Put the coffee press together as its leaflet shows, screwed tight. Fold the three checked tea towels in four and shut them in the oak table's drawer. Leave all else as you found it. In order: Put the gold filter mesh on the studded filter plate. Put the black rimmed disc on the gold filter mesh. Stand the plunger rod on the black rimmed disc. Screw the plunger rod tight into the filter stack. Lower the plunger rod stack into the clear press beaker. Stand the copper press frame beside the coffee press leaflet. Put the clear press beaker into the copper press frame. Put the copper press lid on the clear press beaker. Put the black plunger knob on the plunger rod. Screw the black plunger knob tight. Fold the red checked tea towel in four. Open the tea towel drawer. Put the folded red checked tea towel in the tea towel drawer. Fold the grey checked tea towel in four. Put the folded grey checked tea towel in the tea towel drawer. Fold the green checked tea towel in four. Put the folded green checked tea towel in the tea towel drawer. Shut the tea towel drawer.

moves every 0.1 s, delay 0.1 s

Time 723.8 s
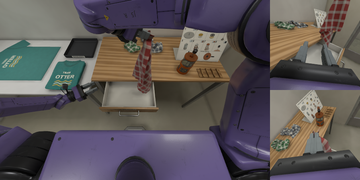C562 R513559346572553544552500414002e545515280 L434632327582509556556500417042e370555257 E500562

hold
hold
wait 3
Le503496507
Le506492513
L501501500500500500503e508489517
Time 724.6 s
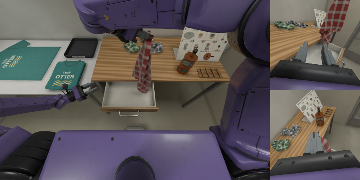C562 R513559346572553544552500414002e545515280 L434632327582509556556500417042e370555258 E500562

L503501500e506493513
L505501499501499500500e503498507
R501501500500501500500 L510501497501497499500
R501501500 L515502495502496498500
R502501501500502500500 L521502494502494498500
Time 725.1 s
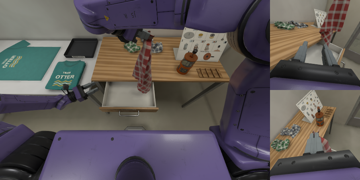C562 R513559346572553544552500414002e545515280 L435632327582508557557500418045e372553262 E500562

R503501502500502500500 L526503494502493497500
R504501503500503500500 L532503493503492497500
R504501503500504500500 L536504492503491497500e490537484
R504501503500504499500e497502500 L537504492504491497500e492540487
R503501502500504499500e496503502 L536503492503490497500e499534502
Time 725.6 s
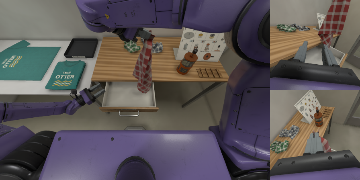C562 R515559347574553541548500412002e544515280 L447633324575502566566501425045e369563258 E500562

R503501503500503500500e498502501 L536503493503490497500e506526523
R504501503500504500500e497503502 L539503493503490497500
R505501504500504500500 L542504494504489496500
R505501504500504500500 L543504494504489496500
R505501504500504500500 L543504493504489496500
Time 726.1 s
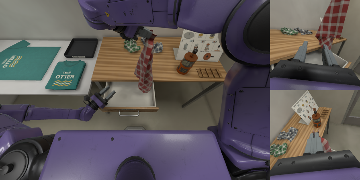C562 R516559348577553536543500410002e542516281 L463634322565495576576501435045e372576267 E500562

R504501503500504500500 L542503493503489497500
R504500503500504500500 L542502494503489498500
R504501503500504500500 L542502496503489498500
R505501503500505500500 L542502497504490498500
R505501503500505500500 L542503498504490498500
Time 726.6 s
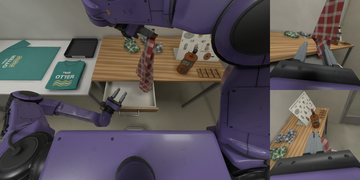C562 R518559349579553531537500407002e541518282 L482635319551488585586500449045e385594283 E500562

R505501503500504500500 L542502499503490499500
R504500503500504500500 L541502499503490499500
R504501503500504500500 L538501500503491499500e540539499
R504500503500504500500 L535501500503492498500e536537492
R504501503 L530501501502493498500e530533488
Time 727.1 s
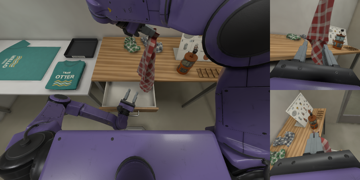C562 R520559351581553526531500405002e539519283 L499635319537482591593501463045e404613287 E500562

R503500503500502499500 L525501501502494499500e526526488
R502501501500502500500 L518502500
R501501501 L513501500501498500500
L507502500
hold
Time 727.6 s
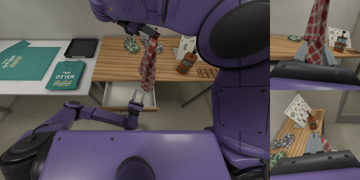C562 R521559352582553523527500404002e538520283 L510636319529479594596500471045e415624283 E500562

hold
L500500500500500500500
hold
hold
hold
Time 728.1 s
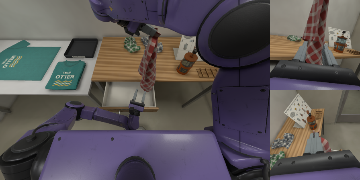C562 R521559352582553523527500404002e538520283 L510636319528479594596500471045e416625283 E500562

hold
hold
hold
hold
hold
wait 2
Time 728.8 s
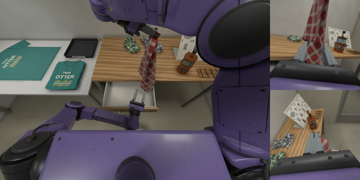C562 R521559352582553523527500404002e538520283 L510636319528479594596500471045e416625283 E500562

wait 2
L502500502500499500496
L504499505
L507497510500498500500e506504499
L508495514500498500500e507505497
L509494518500497500500
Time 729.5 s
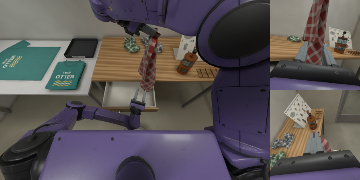C562 R521559352582553523527500404002e538520283 L512635322527479594596500473041e417625283 E500562

L509493521500497500500
L509493523500497500500e511503502
L508494524500497499500e510504499
L507495523500497500500e509504499
L505495521500497500500e509500503
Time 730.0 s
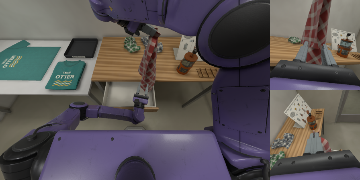C562 R521559352582553523527500404002e538520283 L516632331522479595597500477041e421627283 E500562

L503496516
L502498512
L502500506
hold
hold
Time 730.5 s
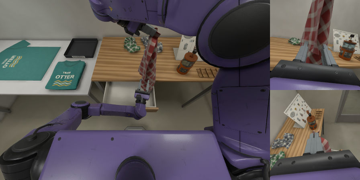C562 R521559352582553523527500404002e538520283 L517630337520479596598500480041e424626284 E500562

hold
L499501500500499500478
hold
L500501500
hold
hold
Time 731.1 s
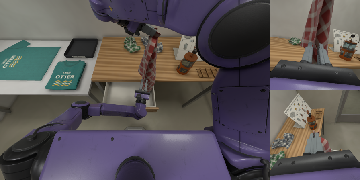C562 R521559352582553523527500404002e538520283 L517630337519479596598500480019e424626284 E500562

hold
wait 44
L500501500500500500490
L500501500500500500490
L500501500500500500495
hold
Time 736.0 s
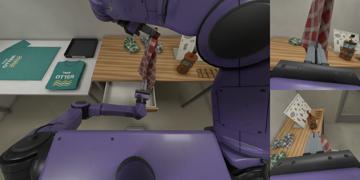C562 R521559352582553523527500404002e538520283 L517630337519479596598500481008e424627284 E500562

hold
hold
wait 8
L500500500500502500500
R501502500 L500499500500503500500
R502502500500499501500 L500499500500506500500
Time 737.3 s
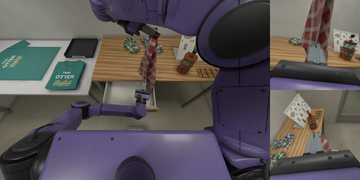C562 R521559352582553523527500404002e538520283 L517630337519479596598500480002e424626284 E500562

R504501501500498501500 L501499500499509500500
R505500501499497502500 L501499499499513501500
R506500502499496502500 L501499499498516501500
R507500502499495503500 L500498498499518501500
R508501503499495503500 L500496498499520501500
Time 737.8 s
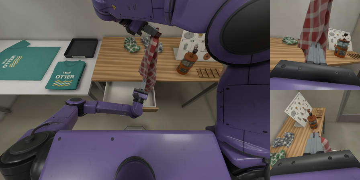C562 R523559352580555525530500405002e541519284 L517629337533480592594500466002e417621287 E500562

R510501504499495504500 L499494498499522501500
R511502504498495504500 L499492497498524501500
R511502504498494504500 L498491496498525502500
R511502504498494504500 L497491495498525502500
R512501504499494504500 L496490495498525502500
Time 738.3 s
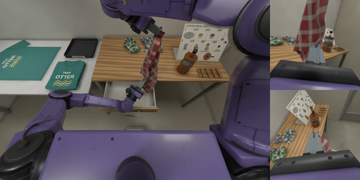C562 R527560354575560530538500407002e550517285 L517626336561483577578500438002e405607292 E500562

R513501505499494504500 L496489495498524502500
R513502505498493504500 L495489495497522504500
R513502505498492504500 L494489495496519507500
R514502505497492504500 L491488495494515511500
R515502506497491505500e530504503 L489487494493513514500
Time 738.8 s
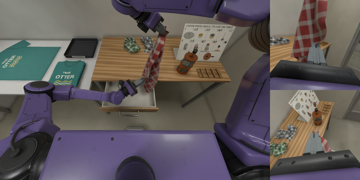C562 R532560356568565535547500412002e561517285 L515622334584489553554500416002e395590293 E500562

R516502506496491505500 L487485493493511516500
R516502507496491505500 L486484492493511517500
R516501507496491505500 L486482491493510517500
R516502507497491506500 L487481490493510517500
R516502507497491506500 L489479490493510516500
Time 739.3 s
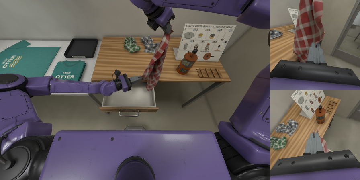C562 R539560359558571540558499418002e573518286 L509615331591514538538501408002e386572289 E500562

R516502507497492505500 L493479490493510516500
R514502506497493504500 L497480491494506513500
R512501505497494503500 L499482493495501511500
R510501505497494503500 L499484496495496509500e526424496
R512501505496494503500 L499482497495494511500
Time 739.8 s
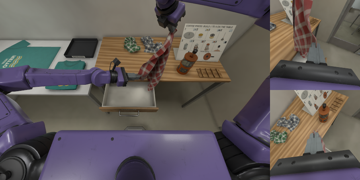C562 R545561362547577543567500426002e584521285 L506606327590536526528499404002e384556284 E500562

R514501506496492503500 L499478497495492512500
R516501507496492504500 L501474495495491513500
R516501507496491504500 L502472495495490514500
R516501507496492504500 L504470494494490514500
R515501507495492504500 L506470493494491514500
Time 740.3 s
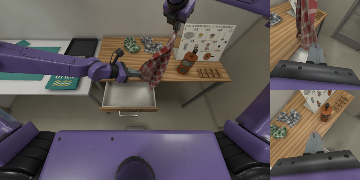C562 R551561365539582542575499433002e591524284 L506596325579553532539498408002e399523275 E500562

R514501507495492504500 L507470493494491513500
R513501507495491504500 L507470493494491513500
R514501508496492504500 L508470494494490512500e520481478
R514501507496492504500 L510470493494489511500e519484483
R514501507496493503500 L514471493495486508500e521486485
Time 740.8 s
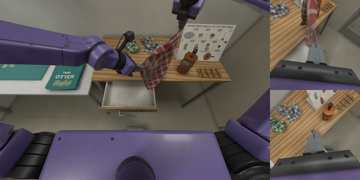C562 R557561368528587540582500443002e596527283 L508583322561570536552499415002e410509262 E500562

R514501506496493502500 L518471492495484506500e524487487
R513500506496494502500 L523472491496482504500e528488490
R513500506497494502500 L528471489496482503500e531490494
R512500506497494502500 L533472487496481503500e534492499
R513500506497494502500 L537472486496482503500e537495506
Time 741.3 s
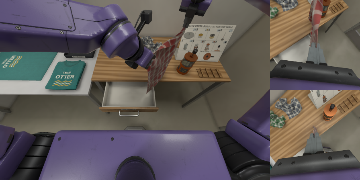C562 R563561371521590537588500452002e599529283 L516570319545578544571499429002e421503257 E500562

R512500505497494502500 L540473485496482503500e539498512
R511500505497494501500 L542474485496483503500e541501515
R510501505497494501500 L541476485497484502500e543503515
R508500504497495501500 L538478486497486502500e543505513
R507500503497496501500 L533482487498488502500e539506511
